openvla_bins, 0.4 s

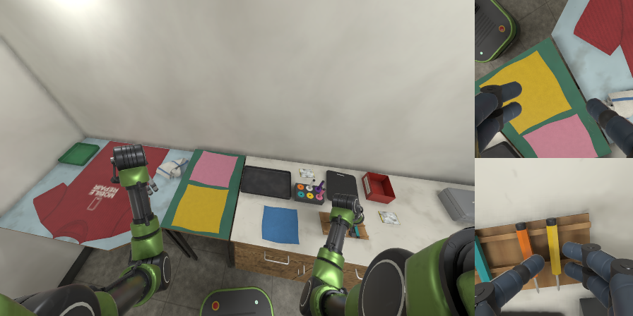R 481 319 852, 0 60 80, -99 -13 10, 18, tips 0 -18 145, 12 17 146, -12 17 147. L -365 107 727, 0 66 75, -71 -53 46, 66, tips 0 42 145, 12 -41 146, -12 -41 146. Base. Camera 1771, 0 -65 -76

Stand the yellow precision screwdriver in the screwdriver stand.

128 137 148 126 128 126 37 128 128 128 128 128 128 128 128 128 128 128 128 128 128 128 133 128 128 128 128 128 128 128 128 128 128 128 128
